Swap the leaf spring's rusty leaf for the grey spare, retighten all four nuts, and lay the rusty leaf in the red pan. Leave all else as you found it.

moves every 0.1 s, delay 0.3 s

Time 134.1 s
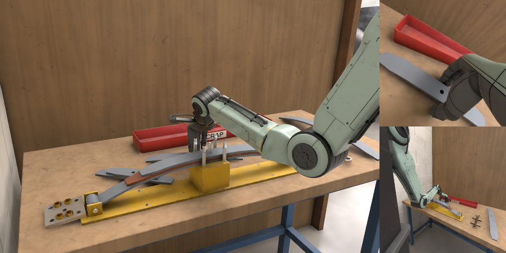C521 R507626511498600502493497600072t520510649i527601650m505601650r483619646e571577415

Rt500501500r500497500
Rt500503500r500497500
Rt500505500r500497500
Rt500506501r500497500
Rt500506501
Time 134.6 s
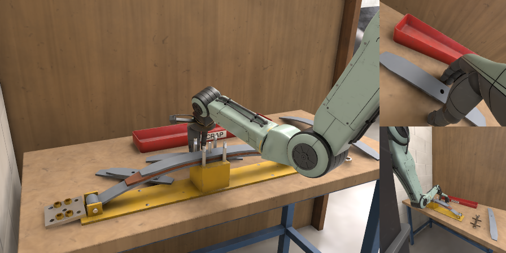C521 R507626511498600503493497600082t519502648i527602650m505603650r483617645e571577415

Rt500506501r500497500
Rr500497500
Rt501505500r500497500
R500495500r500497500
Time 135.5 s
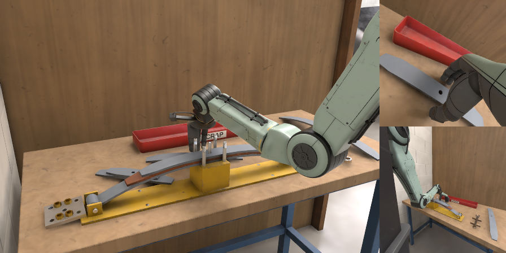C521 R507621511498600503493497600072t520512649i527602650m505603650r484610645e570577415

R503462485499496499500r500497500
R502474490r500497500
R502483493499498500500
R501487494r500498500
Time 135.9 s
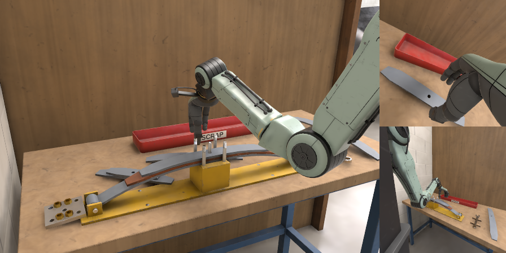C521 R508600506497600503489497599074t520510649i527602650m505603650r484606645e570577415

R501488495
R501487495500499499500
R501487495500498499500
R501488495
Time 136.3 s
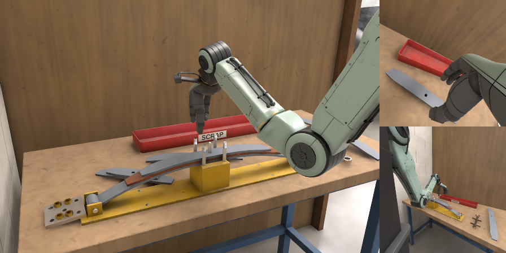C521 R509592502498600502486497599074t520510649i527602650m505603650r484604645e569577415

R501488495500499500500
R501488494500498500500
R502489491
R503493487500497500500
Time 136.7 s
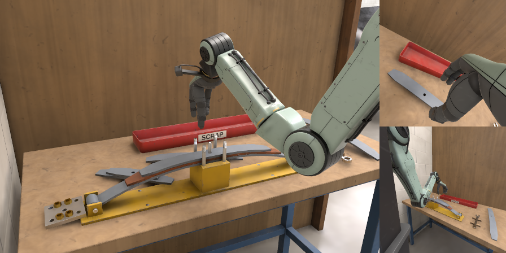C521 R510587500498600503485497599074t520510649i527602650m505603650r484603645e568576416

R505497476500494500500
R509499462500491499500
R511499453500489499500
R511500451499488499500
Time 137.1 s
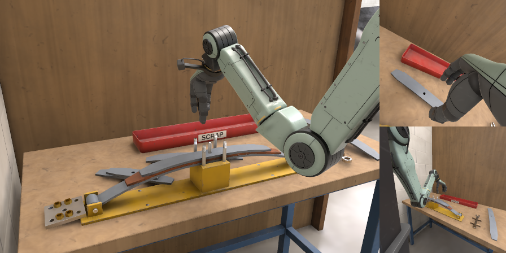C521 R511583495498600503480497598074t520510649i527602650m505603650r484603645e570578413

R510499460499490499500
R507498473499494499500
R503501485499497500500
R501508494499498500500
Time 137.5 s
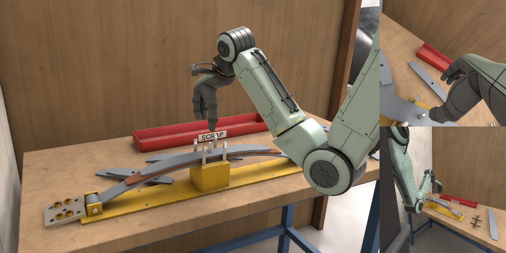C521 R515582475499600503464497593074t520510649i527602650m505603650r484603645e579582401

R500512498
R500513499
R500513499
R500513500
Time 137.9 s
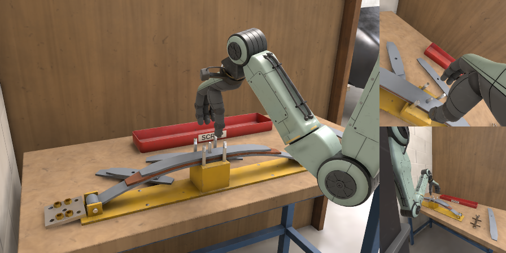C521 R517584469499600503460497592074t520510649i527602650m505603650r484603645e583583398

R500510500
R500505500
hold
hold
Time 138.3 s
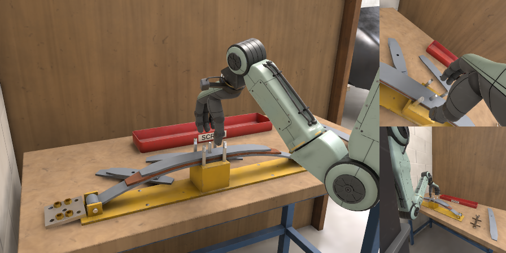C521 R517590469499600502460497592074t520510649i527602650m505603650r484603645e585584395

R500507500t500501500m500498500r500498500
R501515501t500505500i500497500m500495500r500495500
R501521501m500495500r500495500
R500524500t500504500i500496500m500495500r500495500
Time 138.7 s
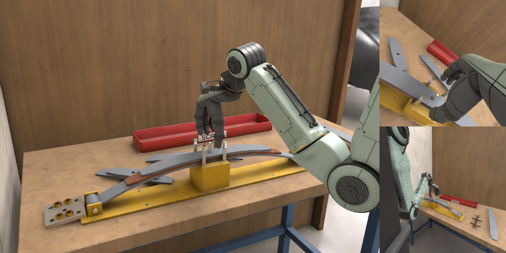C521 R517591469499600503460497592074t520510649i527602650m505603650r484603645e586584394

R500522499t500504500i500496500m500495500r500495500
R500515500t500504500i500496500m500495500r500495500
R500508500i500495500m500495500r500501500
R500503499t500504500i500495500m500494500r500501500
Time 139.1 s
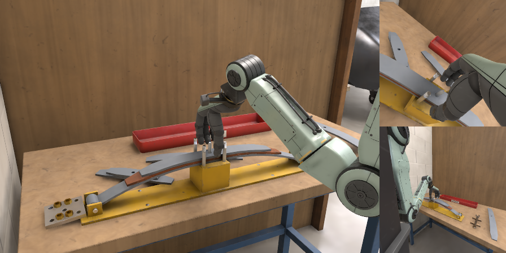C521 R517600469499600502460498592064t520515649i527599650m505597650r484598645e590585391

Rt500504500i500494500m500495500
Rt500504500i500494500m500495500
Rt499504500i500494500m500494500
Rt499504500i500494500m500499500
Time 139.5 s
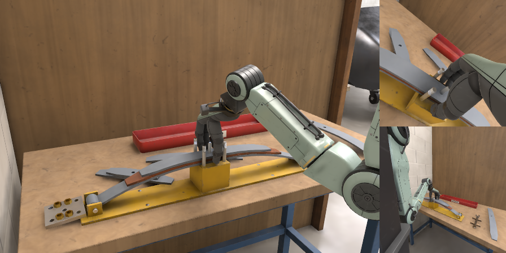C521 R517604469499600502460497592053t520519649i527593650m505590650r484598645e591585390

Rt500504500i500493500
Rt500504500i500498500
Rt500500499i500497499m500498499
Rt501511498i500491498m500495499r500498500
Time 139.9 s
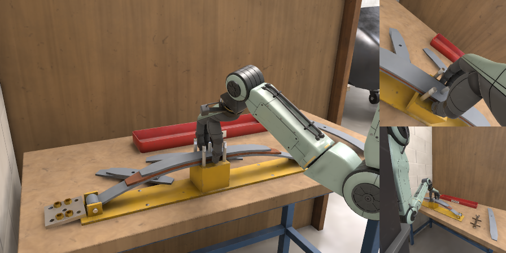C521 R517603469499600502460497592044t519524649i527586651m505587650r484598646e591585390

R500500500t502522495i500484496m500492498r500497500
Rt503530492i500480495m500490497r500495499
hold
Rt502529492i500480495r501495499
hold
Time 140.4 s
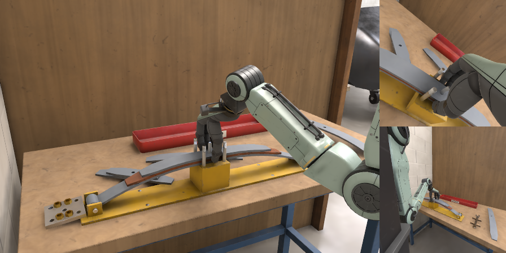C521 R517604469499600502460497592039t520527648i527584650m505585650r483596645e591585390

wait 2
Rr500511500
Rr500513500
Rr500513500
Rr500503500
Rr500497500
Rr500495500
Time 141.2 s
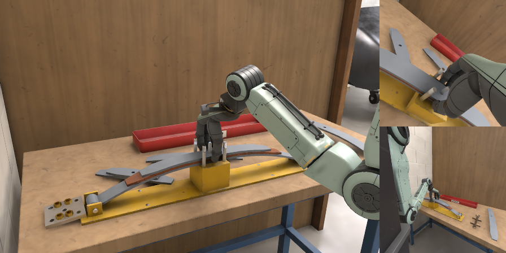C521 R517603469499600502460497592039t519527648i528584650m505585650r484606645e591585390

hold
hold
hold
R500497500
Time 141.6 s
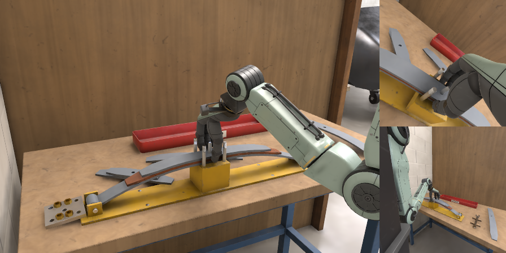C521 R517603469499600502460497592039t519527648i528584650m505585650r484605645e591585390

R500495500
R500493500
R500490500
R500484500
R500480499
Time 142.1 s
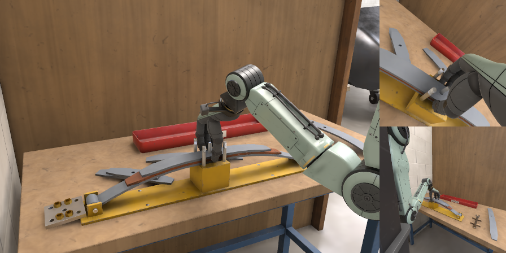C521 R517603469499600502460498592039t519527648i528584650m505585650r484604645e591585390

R500474499
R500472500
R500473500r500499500
R501481499
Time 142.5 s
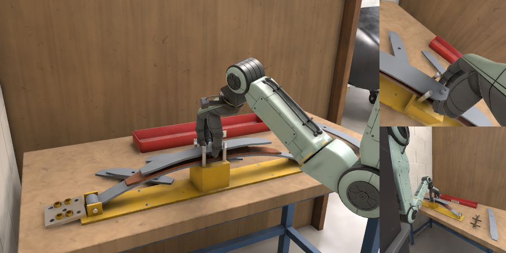C521 R517597469499600502460497592039t519527648i528585651m505585650r484604645e588585393

R500485500
R500490500
R500495500
hold
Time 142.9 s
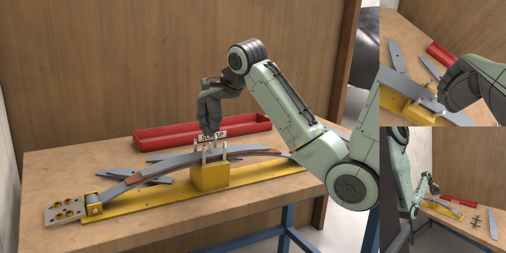C521 R517587469498600503460497592000t521552642i527566646m505577647r484603645e583584397

hold
R500500500t499491504i500509503m500503503r500492501
Rt499478507i500516504m500507503r500484500
Rt499474506i500518503m500509502
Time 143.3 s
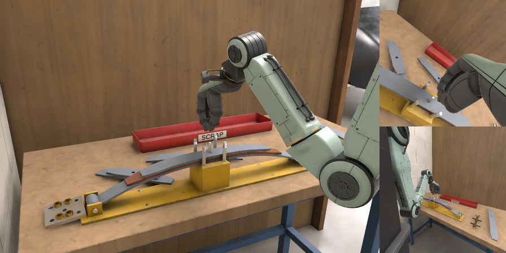C521 R517584469499600503460497592000t521553641i527567646m505576647r484603645e582583398

Rt499478503i500515501m500510500r500495500
Rt499485501i500512500m500511500r500504500
Rt500488500i500511500m500511500r500509500
Rt500488500i500511500m500511500r500511500
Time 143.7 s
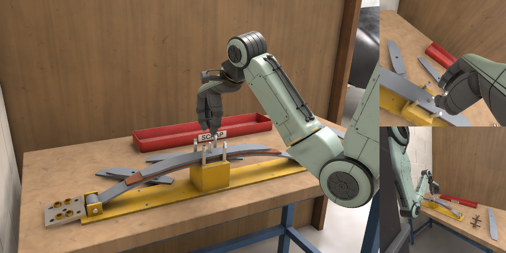C521 R517584469499600502460497592034t520531648i527583650m505584650r484589645e582583398

Rt500490500i500510500m500510500r500510500
Rm500506500
hold
hold
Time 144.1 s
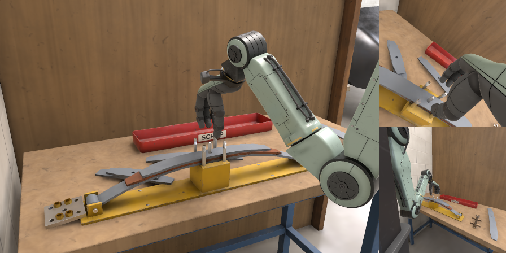C521 R517584469499600502460497592065t519515648i527598650m505598650r484599646e582583398

Rt500499500
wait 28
R500498500
R500497500
hold
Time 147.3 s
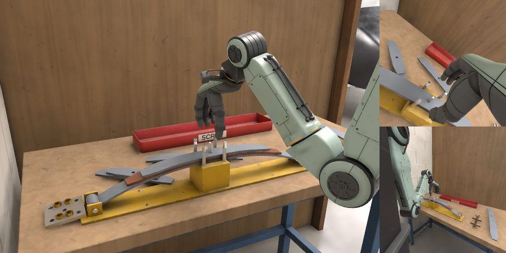C521 R517584469499600502460497592074t519510648i527602650m505602650r484603646e582583398

R500499500
R500499500
R500499500
R500499500
R500499500
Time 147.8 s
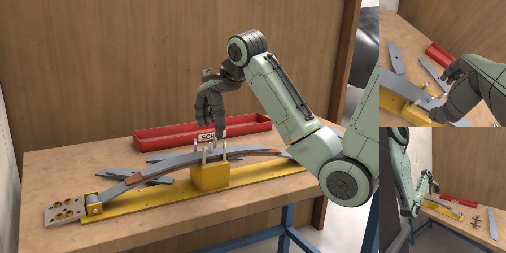C521 R517584469499600502460497592074t519510648i527602650m505602650r484603646e582583398

R500499500
R500499500
R500498500
hold
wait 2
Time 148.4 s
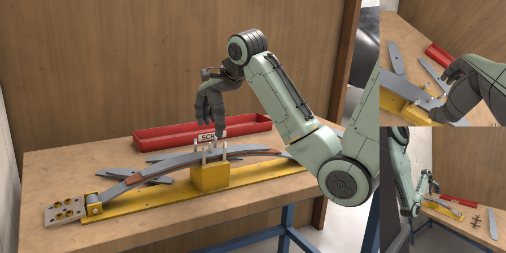C521 R517583469499600502460497592074t519510648i527602650m505602650r484603646e582583399

R500499500
hold
R500499500
R500499500
R500499500
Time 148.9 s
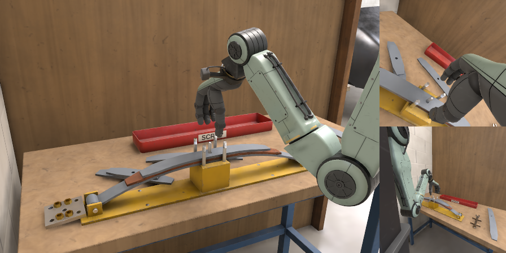C521 R517582469499600502460497592074t519510648i527602650m505602650r484603646e581583399

R500499500
R500499500
hold
R500501500
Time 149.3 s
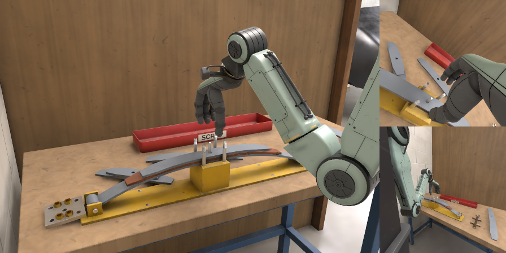C521 R517582469499600502460497592074t519510648i527602650m505602650r484603646e581583399

R500504500
R500507500
R500510499
R500511499
R500511500
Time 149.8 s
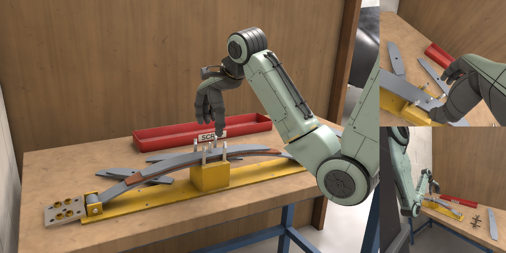C521 R517583469499600502460497592074t519510648i527602650m505602650r484603646e582583398

R500512500
R500511500
R500507500
hold
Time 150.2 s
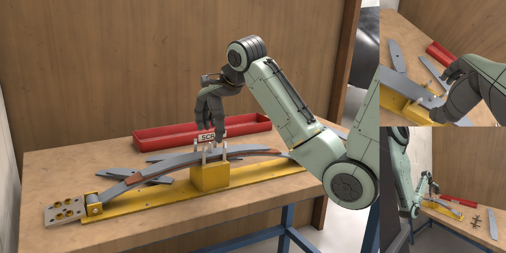C521 R517588469499600502460497592074t519510648i527602650m505602650r484603646e585584396

hold
hold
R500507500t500504500i500496500m500497500r500497500
R500515500t500506500i500494500m500495500r500495500
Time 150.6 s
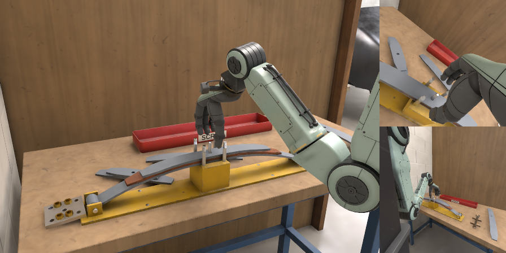C521 R517590469499600502460497592074t519510648i527602650m505602650r484603646e585584395

R500521500m500495500
R500524500t500505500i500495500m500495500r500495500
R501522500t500504500i500495500m500495500r500495500
R500515500t500504500i500495500m500495500r500495500
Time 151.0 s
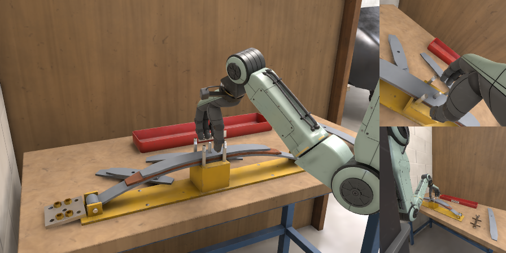C521 R517596469499600502460497592064t519514648i527597650m505598650r484599646e588585393

R500508499t500504500i500495500m500495500r500501500
R500503499t500504500i500495500m500495500
Rt500504500i500495500m500495500
Rt500504500i500496500m500495500
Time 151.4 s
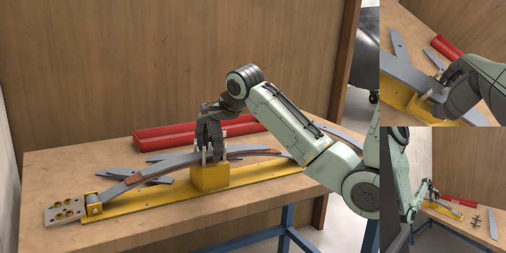C521 R517603469499600502460497592054t519519648i527591650m505592650r484597646e591585390

Rt500504500i500496500m500495500
Ri500501500m500500499
Rt500503500i500501500m500501500
Rt500504500i500497500m500498500r500499500
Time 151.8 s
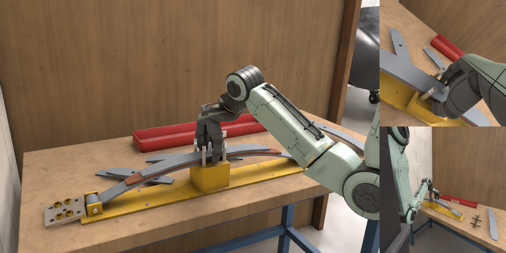C521 R517604469499600502460497592044t519524649i527587650m505587650r484598646e591585390

Rt501515497i500490498m500494499r500498500
Rt502525493i500484496m500490497r500496499
Rt502528492i500483496m500490497r500495499
Rt502529492i499483496m500489497
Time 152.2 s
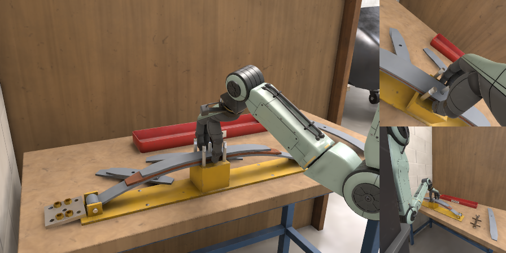C521 R517603469499600502460497592041t520526649i527586650m505587650r484598646e591585390

Rr500495500
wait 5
Rm501490497r500511500
Rr500513500
Rr501513500
Rr500503500
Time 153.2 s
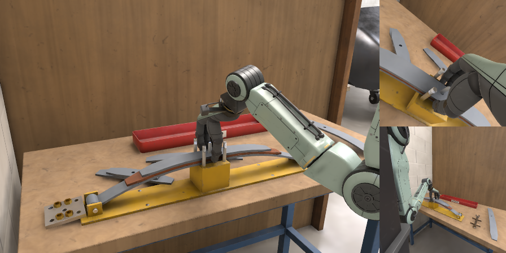C521 R517604469499600502460497591039t519527648i527585650m505585650r483598646e591585390

Rr500497500
Rr499495500
hold
hold
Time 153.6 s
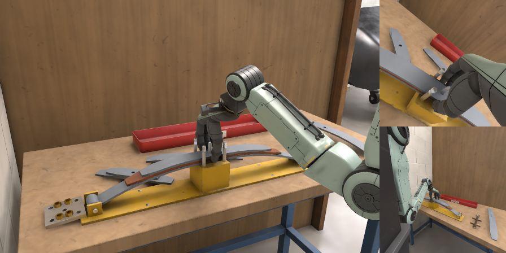C521 R517603469499600502460497592039t519527648i527585650m505586650r484608646e591585390

hold
R500497500
R500495500
R500493500
R500489500
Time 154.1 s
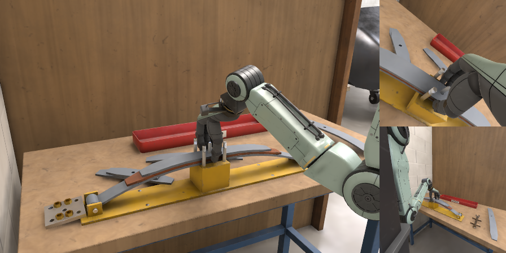C521 R517603469499600502460497592039t519528648i527585650m505586650r483605646e591585390

R500484500
R500481500
R500475500
R500472500
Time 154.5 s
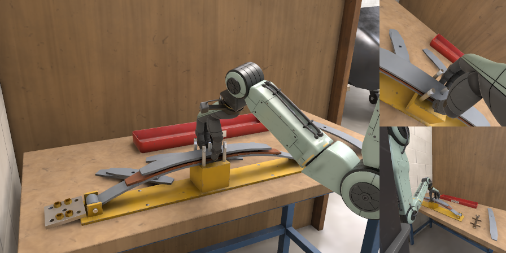C521 R517600469499600502460497592039t519528648i527585650m505586650r483604646e590585391

R500472500
R501475499
R501478500
R500483500
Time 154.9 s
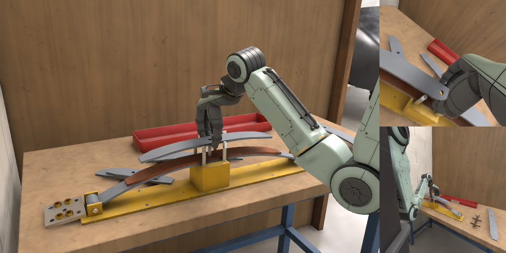C521 R517590469499600502460497592039t519527648i527585650m505586650r483604646e585584395

R500489500
hold
hold
R499497506500501500500
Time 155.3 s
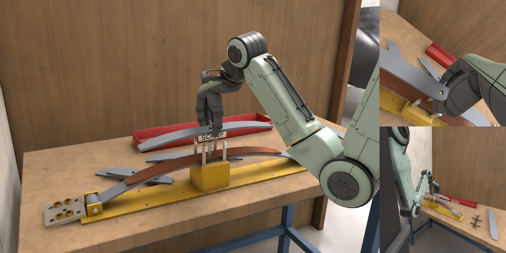C521 R517584469499600502460497592039t519527648i527585650m505586650r483604646e582583398

R497496515500503500500
R494495525500506500500
R492496533500508500500
R491498540500510500500
